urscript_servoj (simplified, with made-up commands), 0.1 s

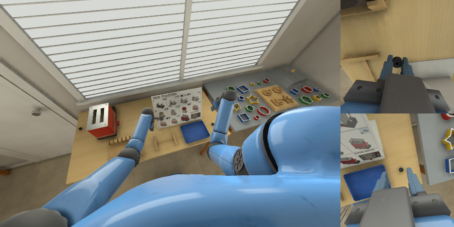R joints 35 15 101 3 -98 -31, 501 -495 223, 30 -14 -94, -6 -99 12, 46. L joints -24 29 55 0 -83 95, 554 7 65, 0 0 -100, 95 -32 0, 24. Torso joints 800. Base. Camera 99 -20 914, 54 -15 -83, -27 -96 0
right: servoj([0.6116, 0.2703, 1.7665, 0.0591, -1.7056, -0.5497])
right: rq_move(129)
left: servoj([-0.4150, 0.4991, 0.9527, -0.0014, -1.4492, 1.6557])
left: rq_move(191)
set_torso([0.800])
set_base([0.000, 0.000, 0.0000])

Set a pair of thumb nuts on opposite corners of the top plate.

right: servoj([0.6291, 0.2954, 1.6213, 0.0460, -1.6761, -0.7114])
left: servoj([-0.4150, 0.4999, 0.9510, -0.0015, -1.4484, 1.6558])
left: rq_move(255)
set_base([0.000, 0.000, -0.0001])
